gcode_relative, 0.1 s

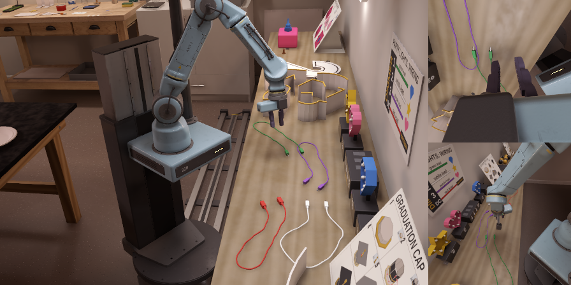R 407 245 163, 20 -11 -97, -44 -90 1, 24. Base. Camera 1307 -903 888, -65 59 -48, 70 72 -7

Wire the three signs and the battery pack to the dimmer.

G91 G1 X5.0 Y19.5 Z-16.0 A-0.6 B-1.3 C-2.9 S24.0
